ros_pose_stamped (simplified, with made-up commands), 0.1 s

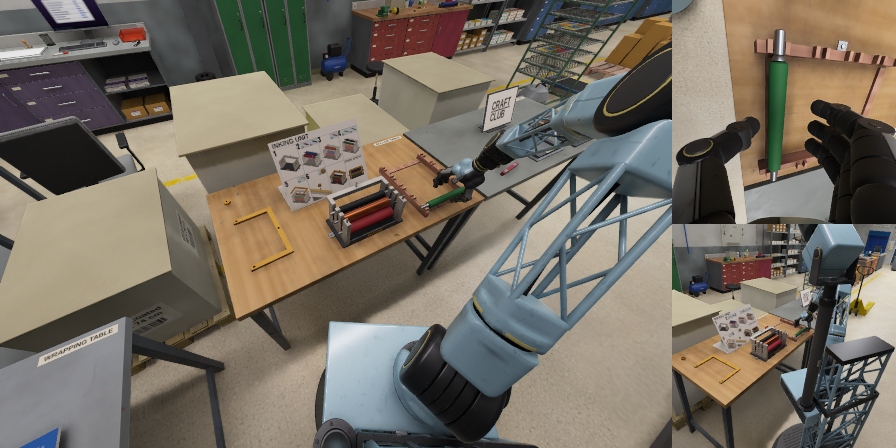R 746 -237 101, 29 18 -94, 80 50 34, 65, tips 0 -45 175, 30 43 178, 0 43 178, -30 43 178. Base. Head 3 52. Camera 15 207 769, 62 3 -79, 5 -100 0
pose: {position: {x: 0.7459, y: -0.2374, z: 0.1012}, orientation: {x: 0.479, y: 0.861, z: 0.150, w: 0.085}}
gripper: {position: 0.0651}
thumb: {thumb_x: 0.0000, thumb_y: -0.0451, thumb_z: 0.1753}
index: {index_x: 0.0303, index_y: 0.0433, index_z: 0.1780}
middle: {middle_x: 0.0000, middle_y: 0.0433, middle_z: 0.1782}
ring: {ring_x: -0.0303, ring_y: 0.0429, ring_z: 0.1780}
base: {forward: 0.0000, left: 0.0000, turn_left: 0.000}
head: {pan: 0.052, tilt: 0.906}

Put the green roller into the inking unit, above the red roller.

pose: {position: {x: 0.7536, y: -0.2480, z: 0.0861}, orientation: {x: 0.482, y: 0.858, z: 0.152, w: 0.090}}
gripper: {position: 0.0612}
thumb: {thumb_x: 0.0000, thumb_y: -0.0421, thumb_z: 0.1763}
index: {index_x: 0.0303, index_y: 0.0397, index_z: 0.1780}
middle: {middle_x: 0.0000, middle_y: 0.0398, middle_z: 0.1781}
ring: {ring_x: -0.0303, ring_y: 0.0394, ring_z: 0.1779}
base: {forward: -0.0002, left: 0.0000, turn_left: 0.000}
